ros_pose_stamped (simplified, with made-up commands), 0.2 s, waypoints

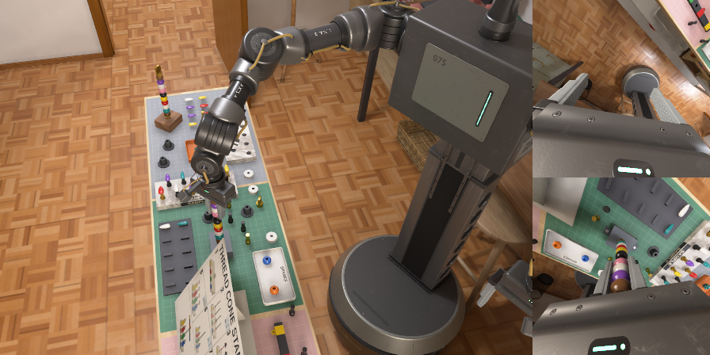R 654 -278 179, 0 0 -100, 30 -95 0, 25. L 484 402 402, 0 0 -100, 0 -100 0, 110. Camera 1032 405 1160, -42 -52 -74, -78 63 0
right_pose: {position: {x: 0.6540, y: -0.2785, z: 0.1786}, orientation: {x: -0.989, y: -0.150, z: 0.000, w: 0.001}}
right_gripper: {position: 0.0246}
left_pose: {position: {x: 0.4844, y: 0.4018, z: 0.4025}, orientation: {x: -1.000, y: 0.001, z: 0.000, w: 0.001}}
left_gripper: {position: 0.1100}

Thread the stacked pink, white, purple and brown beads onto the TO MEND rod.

right_pose: {position: {x: 0.6540, y: -0.2789, z: 0.1656}, orientation: {x: -0.989, y: -0.150, z: -0.002, w: 0.000}}
right_gripper: {position: 0.0003}
left_pose: {position: {x: 0.4841, y: 0.4021, z: 0.4025}, orientation: {x: -1.000, y: 0.001, z: 0.000, w: 0.000}}
